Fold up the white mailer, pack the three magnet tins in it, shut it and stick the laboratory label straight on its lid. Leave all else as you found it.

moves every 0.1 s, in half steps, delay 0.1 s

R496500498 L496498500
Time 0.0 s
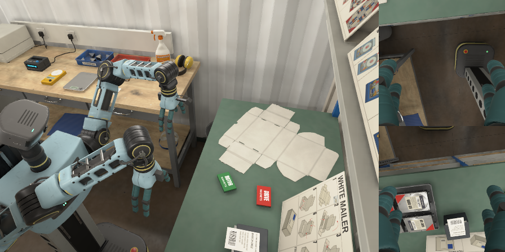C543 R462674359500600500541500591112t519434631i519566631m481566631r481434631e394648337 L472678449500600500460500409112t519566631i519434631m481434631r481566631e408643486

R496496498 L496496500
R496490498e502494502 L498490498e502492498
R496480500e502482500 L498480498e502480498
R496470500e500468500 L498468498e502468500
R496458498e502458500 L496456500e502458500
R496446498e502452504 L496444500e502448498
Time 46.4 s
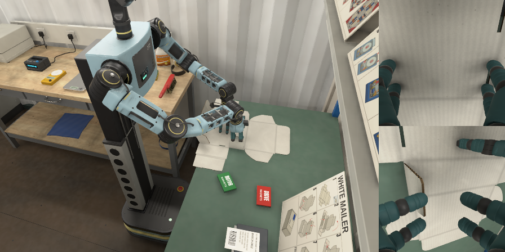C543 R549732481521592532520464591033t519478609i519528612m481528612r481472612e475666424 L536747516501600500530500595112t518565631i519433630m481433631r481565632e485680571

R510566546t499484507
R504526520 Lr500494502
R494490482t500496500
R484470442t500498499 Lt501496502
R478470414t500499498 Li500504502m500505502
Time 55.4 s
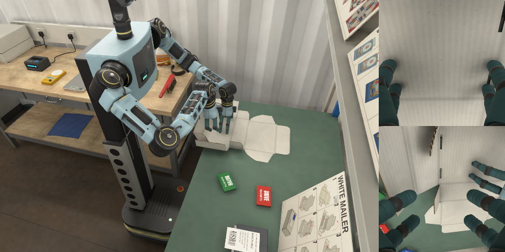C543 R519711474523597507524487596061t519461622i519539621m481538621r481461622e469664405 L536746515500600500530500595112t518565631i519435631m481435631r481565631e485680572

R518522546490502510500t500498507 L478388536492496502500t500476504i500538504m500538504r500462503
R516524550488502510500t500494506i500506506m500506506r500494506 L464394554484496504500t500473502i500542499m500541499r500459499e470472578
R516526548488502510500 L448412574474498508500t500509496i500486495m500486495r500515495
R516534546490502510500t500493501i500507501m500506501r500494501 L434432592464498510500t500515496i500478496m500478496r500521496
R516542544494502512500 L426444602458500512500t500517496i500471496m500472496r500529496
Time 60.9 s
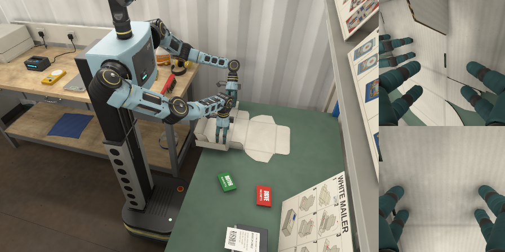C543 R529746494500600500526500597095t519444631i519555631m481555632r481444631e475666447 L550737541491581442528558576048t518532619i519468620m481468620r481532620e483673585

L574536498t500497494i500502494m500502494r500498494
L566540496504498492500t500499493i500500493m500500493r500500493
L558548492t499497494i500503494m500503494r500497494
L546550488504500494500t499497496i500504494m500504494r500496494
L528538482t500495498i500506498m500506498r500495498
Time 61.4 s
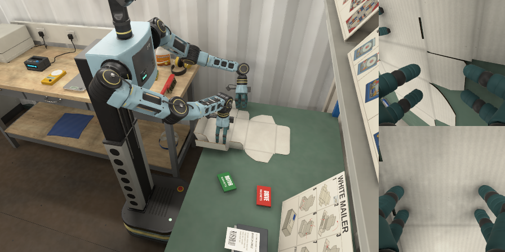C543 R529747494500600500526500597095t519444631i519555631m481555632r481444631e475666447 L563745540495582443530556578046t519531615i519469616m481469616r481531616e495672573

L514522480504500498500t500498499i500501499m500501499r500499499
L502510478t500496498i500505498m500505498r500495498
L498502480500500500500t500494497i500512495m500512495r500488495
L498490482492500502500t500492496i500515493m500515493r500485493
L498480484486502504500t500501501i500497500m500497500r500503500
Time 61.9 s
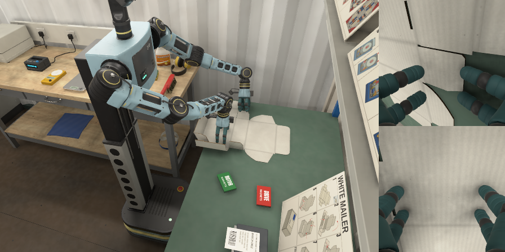C543 R529747494500600500526500597095t519443631i519554631m481554632r481444631e475666446 L564746538496583444531555578031t519528612i519480611m481480611r481520611e496671570

L498480484486502504500t500501501
hold
Lr500505501
Lm500498500
Lt500498498i500499500
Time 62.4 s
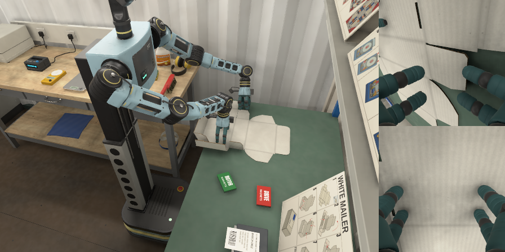C543 R529747494501600500526499597095t519443631i519554632m481554632r481443631e475666446 L564744538494580440531559575041t519530614i519473613m481473613r481528613e497671570

Lt500497498
L500498486496498502500
L498486484488500504500t500497498
L498472478486500504500t500497497
L494460468498498500500
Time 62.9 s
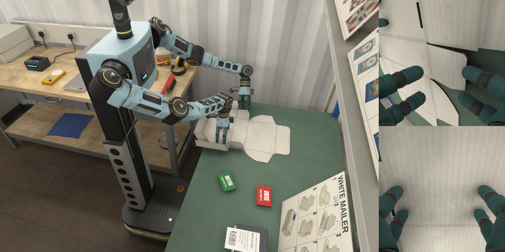C543 R529747494501600500526499596095t519443631i519554632m481554632r481443631e475666446 L564741538493578437530561573040t519529613i519472613m481472612r481528613e497670570

L492458454514496496500t500497498
L486460442528494494500
L484466432534494492500t500500501
L482474424532494490500t500502502
L482484422528494490500
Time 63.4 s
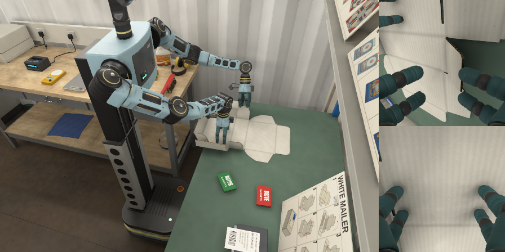C543 R529747494501600500526500596095t519443631i519555631m481554632r481444631e475666447 L562733529498588452531546583036t519525609i519472613m481472612r481528613e491673577

L482496424524494492500t500504504
L484506432516496496500t500505505
L486514446506498498500
L488522454496500500500t500508506
L488534452t500509506
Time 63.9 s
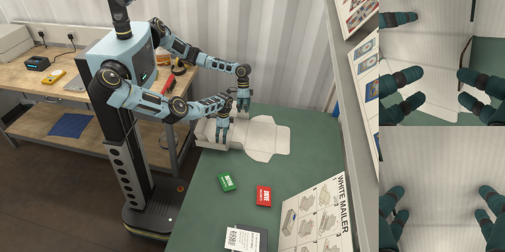C543 R529747494500600500526500596095t519444631i519556631m481555632r481445631e475665447 L559731518503593463531535589034t518523609i519472613m481472612r481528613e491674574

L486548446t500511507
L486562444t500513507
L490558458t500516507
L500516490t500506501
L508482528
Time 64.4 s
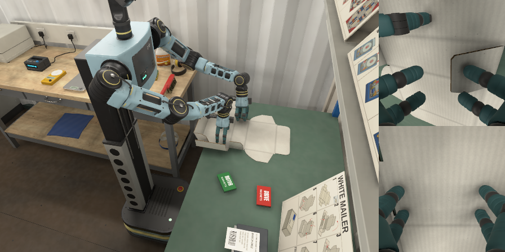C543 R529747494500600500526500596095t519444631i519555631m481555632r481444631e475666447 L556740509502592461531537588045t519533616i519472613m481472612r481528613e490677568

L520470566t500501499
L524474590500500500500t500500498
L526482608506500500500t500499498
L520486616512498500500t500497498
L503490620518498500500t500498498
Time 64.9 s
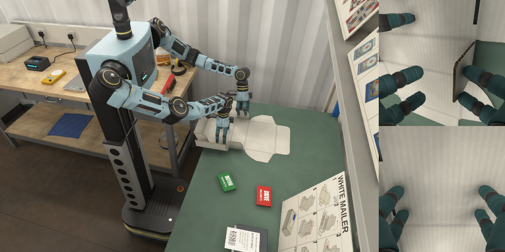C543 R529747494500600500526500596095t519444631i519555631m481555632r481444631e475666447 L560735524503592462531536588042t519530614i519472613m481472612r481528613e490674577

L485492622520498500500
L469498622518498502500t500499499
L459504618512498504500
L448514614498500510500
L444524608486502514500
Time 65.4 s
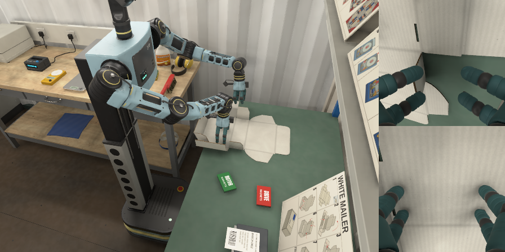C543 R529747494500600500526500596095t519444631i519555631m481555632r481444631e475666447 L556734548503596471529527592040t519528612i519472613m481472612r481528613e483669591

L442534600474502518500
L446542588468502522500
L456552572464502524500
L468552552466502522500
L480540528476502516500
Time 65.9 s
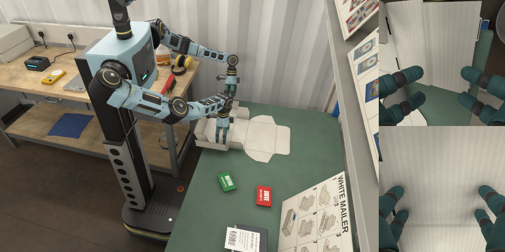C543 R529747494500600500526500596095t519444631i519555631m481555632r481444631e475666447 L545741567490588454525547585040t519528612i519472613m481472612r481528613e479668593

hold
L498510502496500504500
hold
L502502498
hold
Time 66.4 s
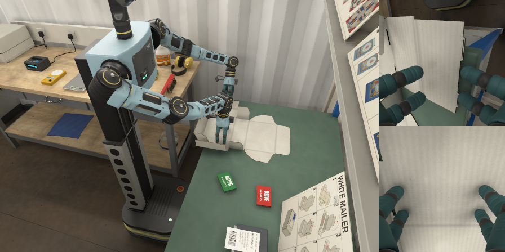C543 R529747494500600500526500596095t519444631i519555631m481555632r481444631e475666447 L543745569485584447523555580040t519528612i519472613m481472612r481528613e482669591

hold
hold
L500502498
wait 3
L502512496
L502522494
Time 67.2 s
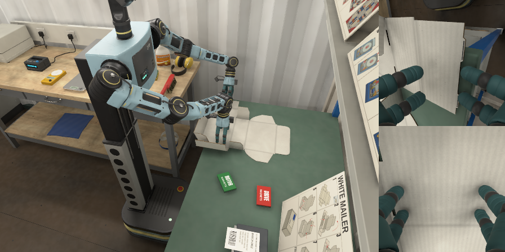C543 R529747494500600500526500596095t519444631i519555631m481555632r481444631e475666447 L543745569485584447523555580040t519528612i519472613m481472612r481528613e481669591

L500522488
L498514484
L498508482
L496504480
L498492482494500502500
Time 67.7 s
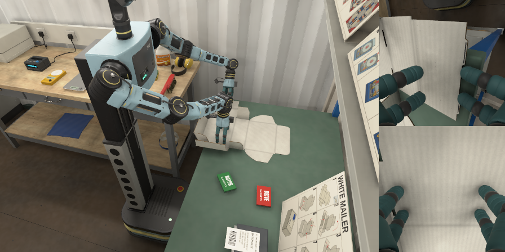C543 R529747494500600500526500596095t519444631i519555631m481555632r481444631e475666447 L542748567485584448523554581039t519527612i519472613m481472612r481527612e481670590

L498478486488500504500t500501501r500501501
L498466484482500506500
L498458480482500504500
L496452470490500502500r500499499
L492450460502500500500e476484532
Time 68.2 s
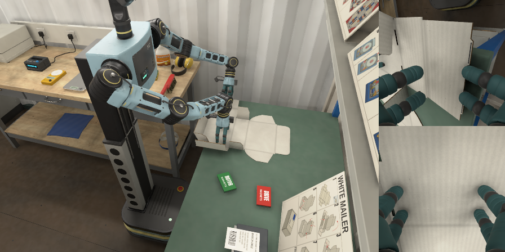C543 R529747494501600500526499597095t519443631i519554632m481554632r481443631e475666446 L542741566484580442522561577041t519529613i519472613m481472612r481529613e480669592

L488452446510500498500t500498499
L484458432516500496500r500499499
L480468416514500496500r500499499
L478474410512500498500
L486472434508500498500
